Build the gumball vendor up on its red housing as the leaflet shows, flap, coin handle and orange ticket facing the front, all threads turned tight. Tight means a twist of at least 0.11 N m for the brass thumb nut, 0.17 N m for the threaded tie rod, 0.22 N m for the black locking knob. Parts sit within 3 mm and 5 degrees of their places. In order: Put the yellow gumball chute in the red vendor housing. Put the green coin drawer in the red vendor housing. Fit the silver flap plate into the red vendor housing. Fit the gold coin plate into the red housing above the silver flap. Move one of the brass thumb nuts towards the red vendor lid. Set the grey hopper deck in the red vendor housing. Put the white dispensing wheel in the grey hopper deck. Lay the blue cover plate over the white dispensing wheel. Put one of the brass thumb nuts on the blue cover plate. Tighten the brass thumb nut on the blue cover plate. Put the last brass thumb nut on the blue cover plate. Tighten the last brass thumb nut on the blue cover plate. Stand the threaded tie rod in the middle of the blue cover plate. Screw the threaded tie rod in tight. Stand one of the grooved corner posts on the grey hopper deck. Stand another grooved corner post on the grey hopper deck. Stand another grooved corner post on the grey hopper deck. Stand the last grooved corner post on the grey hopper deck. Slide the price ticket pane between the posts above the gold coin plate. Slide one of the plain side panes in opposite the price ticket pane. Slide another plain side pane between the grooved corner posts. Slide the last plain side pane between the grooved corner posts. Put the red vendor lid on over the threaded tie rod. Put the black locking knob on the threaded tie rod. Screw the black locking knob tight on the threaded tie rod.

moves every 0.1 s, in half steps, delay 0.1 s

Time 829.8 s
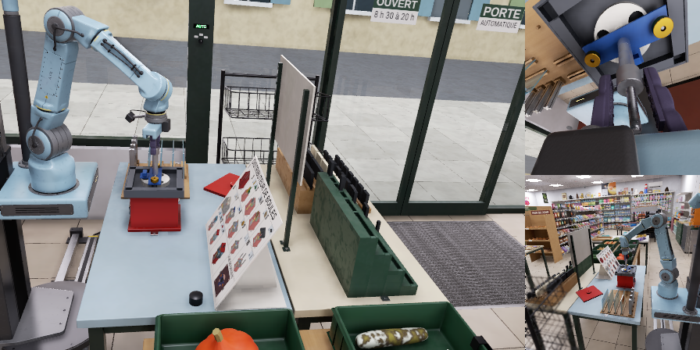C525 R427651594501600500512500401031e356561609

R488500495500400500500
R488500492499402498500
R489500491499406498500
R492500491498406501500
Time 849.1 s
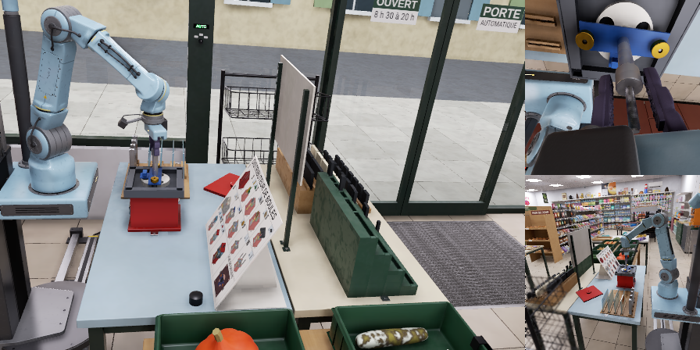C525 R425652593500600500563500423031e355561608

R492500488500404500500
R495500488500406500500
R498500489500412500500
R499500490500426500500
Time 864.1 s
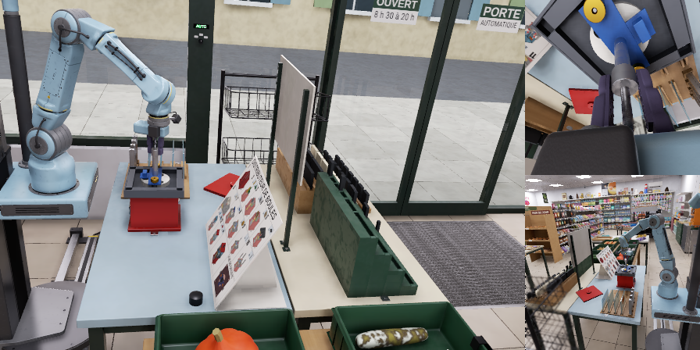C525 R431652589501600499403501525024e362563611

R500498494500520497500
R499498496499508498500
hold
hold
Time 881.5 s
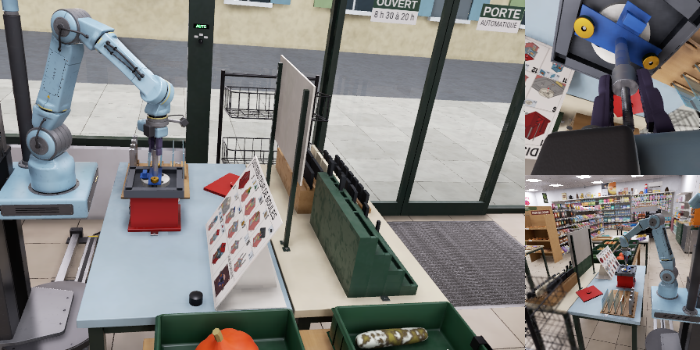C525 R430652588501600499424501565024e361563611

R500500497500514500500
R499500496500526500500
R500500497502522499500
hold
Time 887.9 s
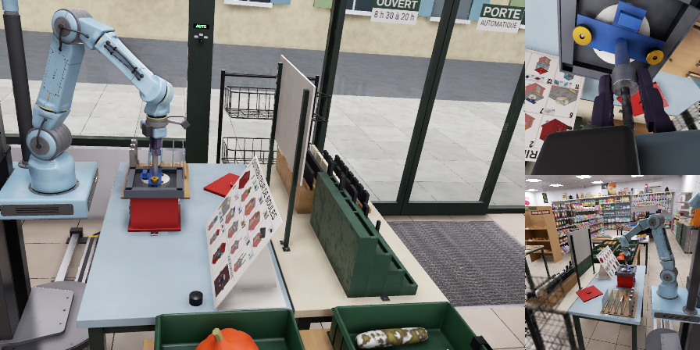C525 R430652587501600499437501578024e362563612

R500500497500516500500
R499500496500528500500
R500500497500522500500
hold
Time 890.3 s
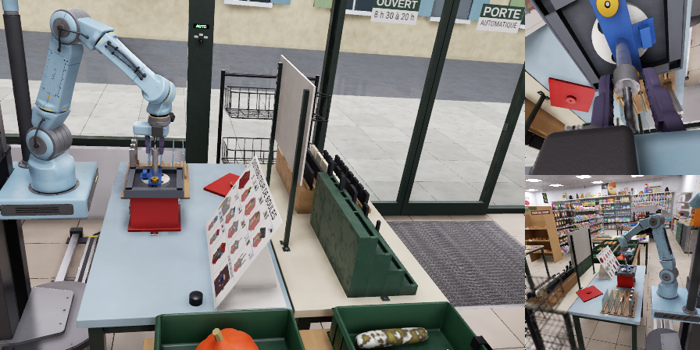C525 R431652590501600499400501498024e361562610

hold
hold
hold
R503500497500524500500
R503500495500544500500
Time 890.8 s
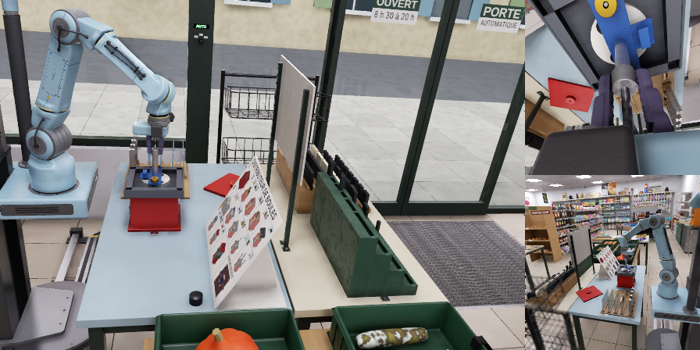C525 R431652590501600499400501500024e361563610

R502500496500548500500
R502500496500544497500
R503500497500538497500
R503500497500530500500
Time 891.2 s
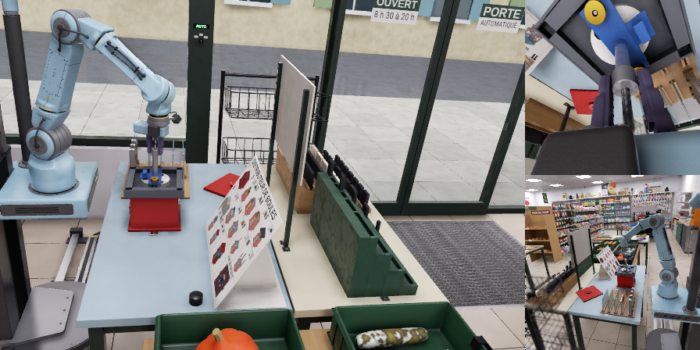C525 R431652589501600499405501532024e361563611

R502500499500518500500
hold
hold
R503500497500518497500
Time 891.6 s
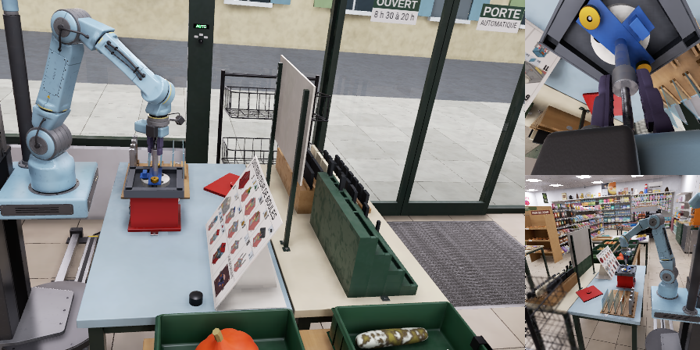C525 R430652588500600499409501541024e362563611

R503500497500530497500
R503500497502522499500
hold
hold
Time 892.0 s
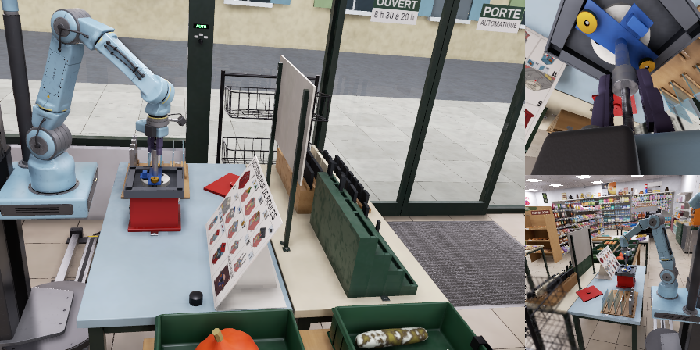C525 R430652588501600499415501552024e362563611

R503500497499516498500
R502502496499528498500
R503502497499522498500
hold
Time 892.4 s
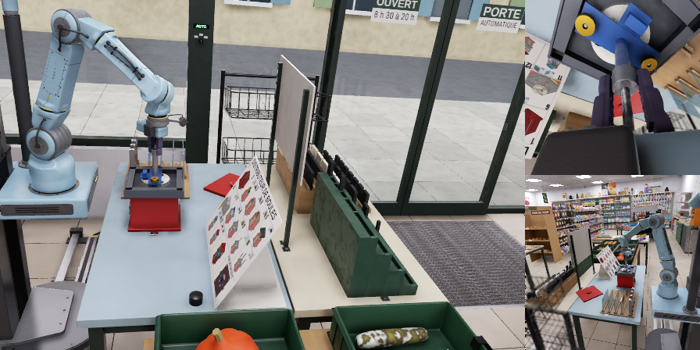C525 R430652588501600499422501562024e362563611

hold
R503500497502516499500
R502500496502528499500
R500500497499522498500
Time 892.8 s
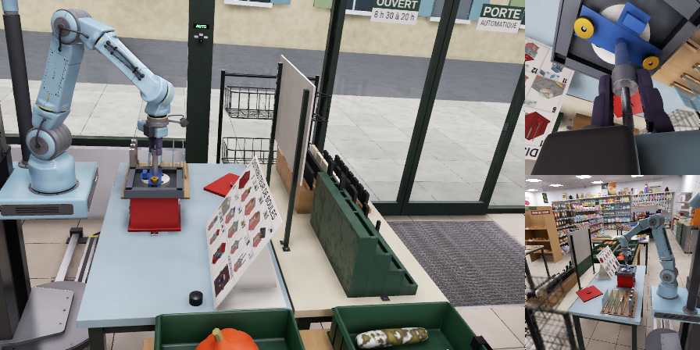C525 R430652588501600499427501568024e362563611

R502500499499510498500
hold
hold
R502500496499518498500
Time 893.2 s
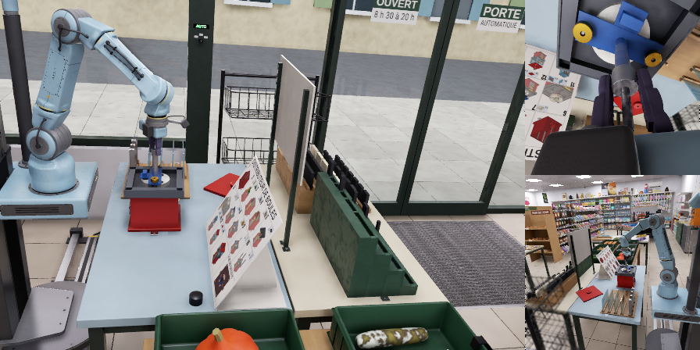C525 R430652588501600499431501573024e362562612

R500500494499530498500
R500500497502522499500
hold
hold
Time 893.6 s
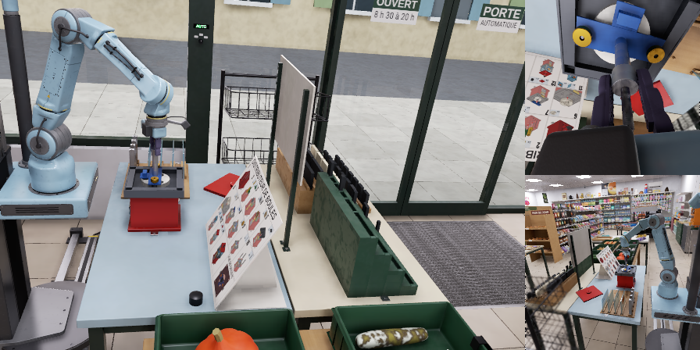C525 R430652587501600499442501581024e361562612

R500500494499516498500
R499500496497528500500
R499500496497522500500
hold
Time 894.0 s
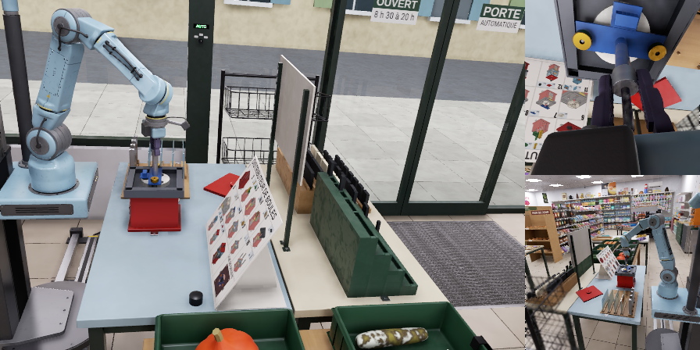C525 R429652587501600498451502587024e361562612

hold
R502502496502516499500
R499502496502528499500
R500502497499522498500
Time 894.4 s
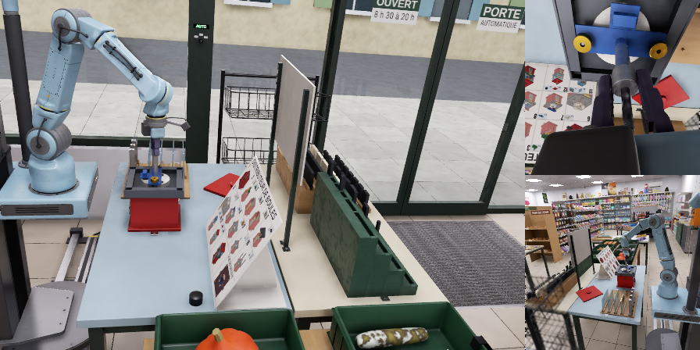C525 R429652587501600499459501591024e361562612

hold
hold
R503500495500502500510
R503500492500498500507
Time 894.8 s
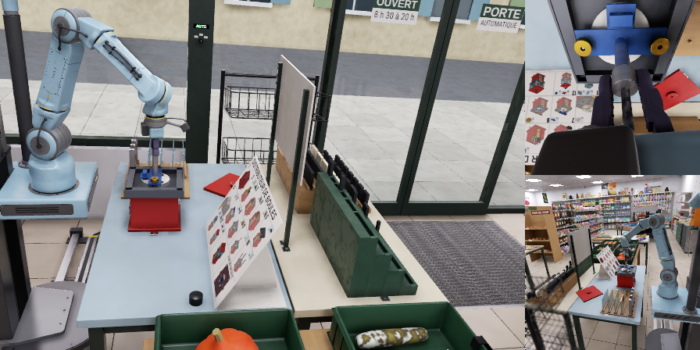C525 R429652587501600499464501593024e361562612

R506500492499480498500
R509500495499456498500
R511500498497428500500
R510500502497408500500
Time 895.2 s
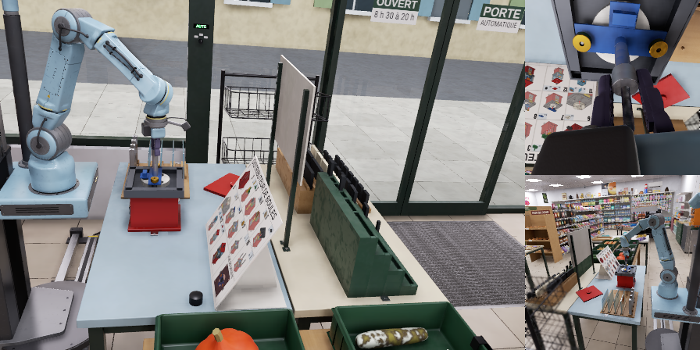C525 R430652587501600499444502583029e362563612

R508500512500398500500
R506500513500400500500
R505500509498416501500
R502500509498440501500
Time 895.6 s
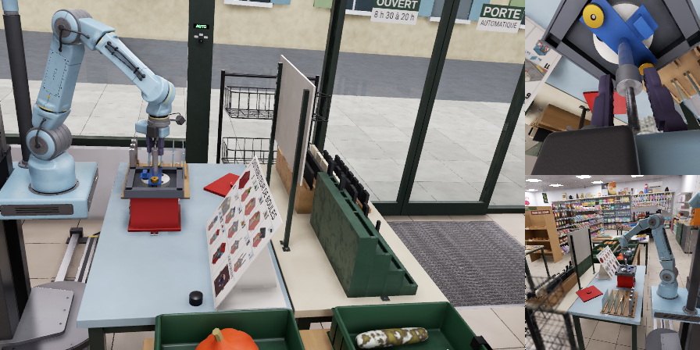C525 R432652588501600499405502531031e362563611

R497500505500470500500
R494500502500490500469
hold
hold
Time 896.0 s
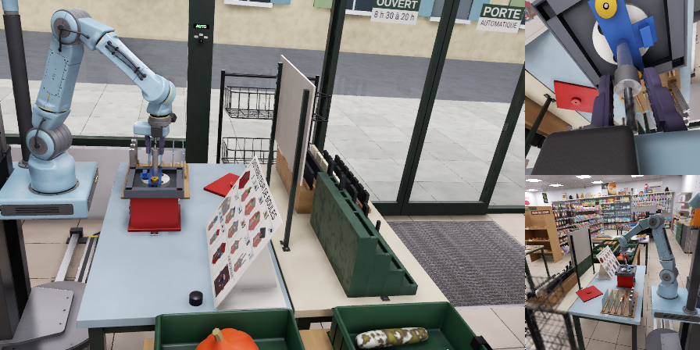C525 R431652589501600499400501503030e362563610

hold
hold
hold
R503500497502522499500
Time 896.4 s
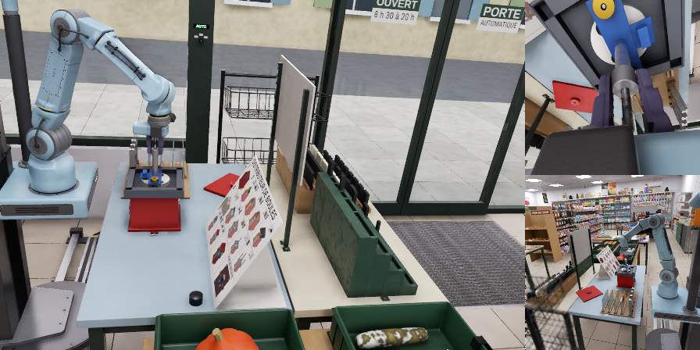C525 R431652590501600499400501503024e361563610

R502500496502544499500
R502500496502548499500
R503500497500544500500
R502500496499538498500
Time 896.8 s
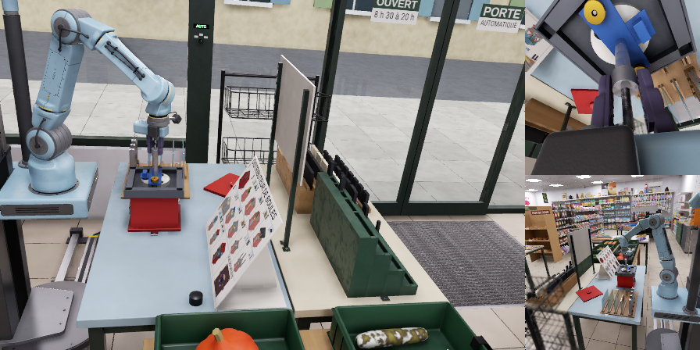C525 R431652589501600499405501530024e362563611

R503500497499530498500
R503500497502518499500
hold
hold
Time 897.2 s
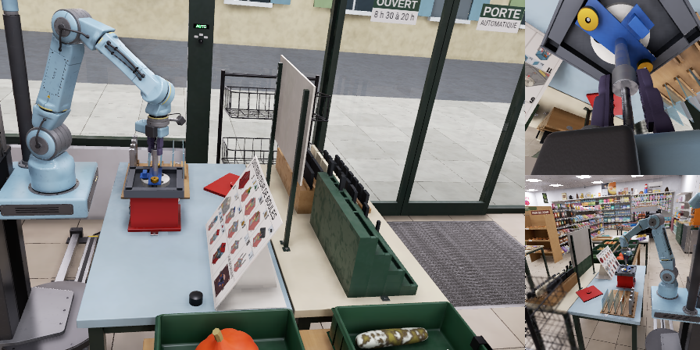C525 R430652588501600499411501546024e362563611

R503500497499516498500e498500494
R502500496499528498500
R502500496499522498500
hold
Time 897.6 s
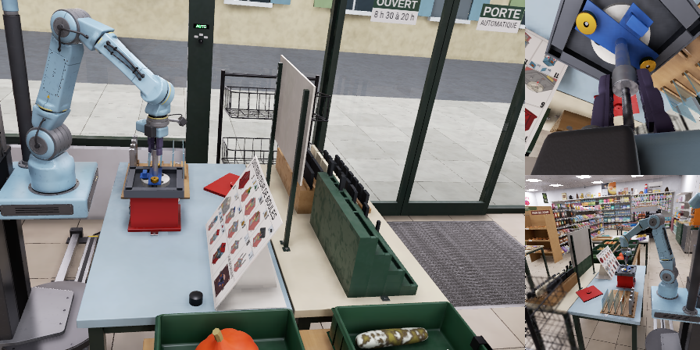C525 R430652588501600499417501556024e362563611

hold
R503500497502516499500
R502500496502528499500
R502500496499522498500
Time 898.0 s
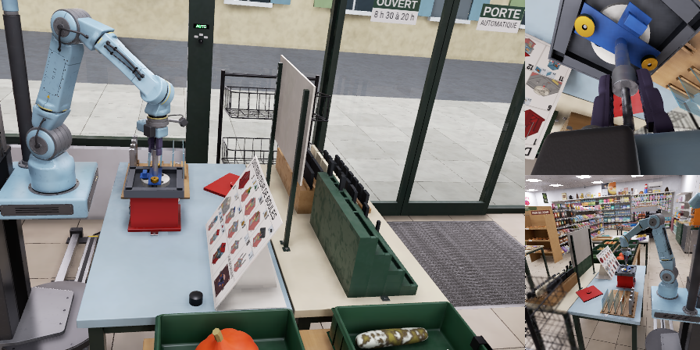C525 R430652588501600499424501565024e362563611

hold
hold
R503500497499516498500
R502500496499530498500
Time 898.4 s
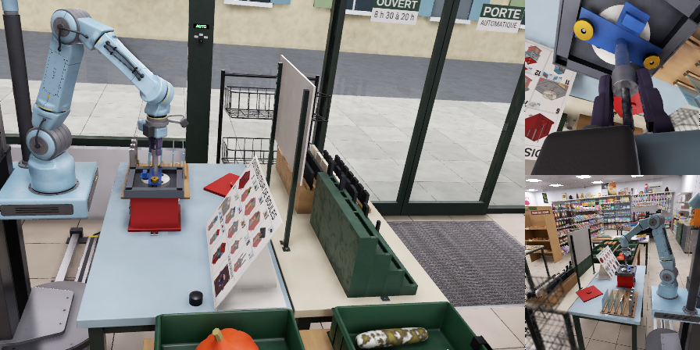C525 R430652588501600499429501570024e361563611

R500500497502522499500
hold
R503500497499504498500
hold
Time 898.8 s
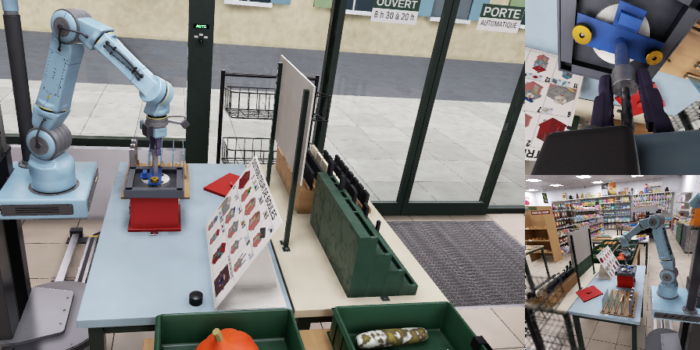C525 R430652588501600499435501576024e361563611

hold
R500500497499516498500
R499500496499528498500
R499500496500520500500
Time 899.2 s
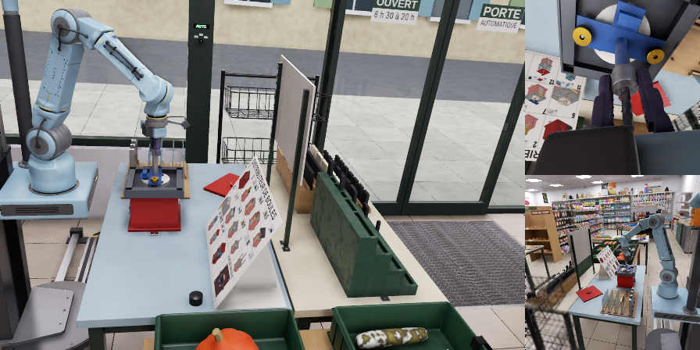C525 R430652587501600499443502582024e361562612

R500500497500508500500
hold
hold
R500500497499516498500
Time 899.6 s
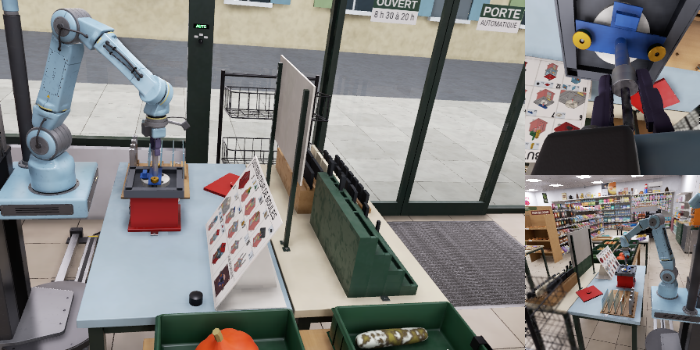C525 R429652587501600499446501584024e361562612

R499500496499528498500
R500500497500520500500
R500500497
hold
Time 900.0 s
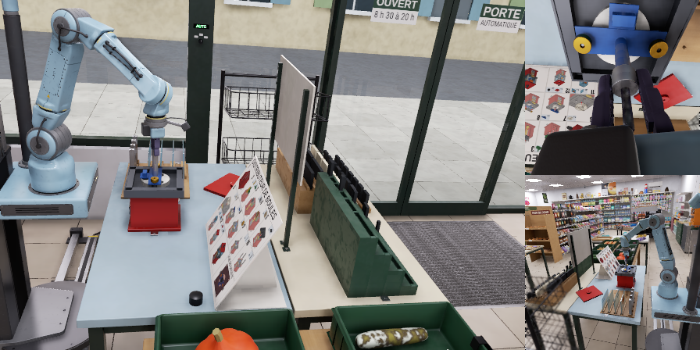C525 R429652587500600499457501590024e361562612

hold
R503500495499502498510
R503500492499498498507
R505500496500480500500
R505500503500456500500
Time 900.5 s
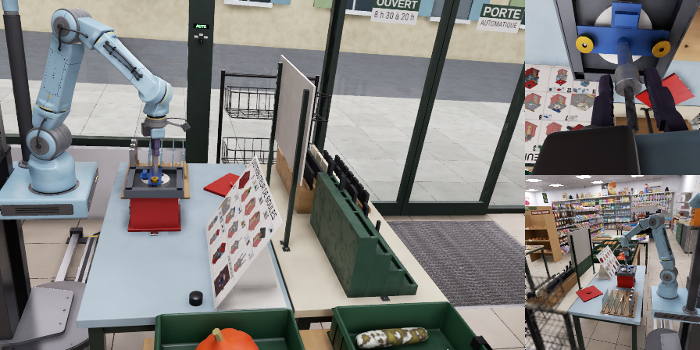C525 R430652586501600498455502589031e362563612

R508500506500428500500
R509500511500408500500
R508500512498400501500
R505500512497400500500
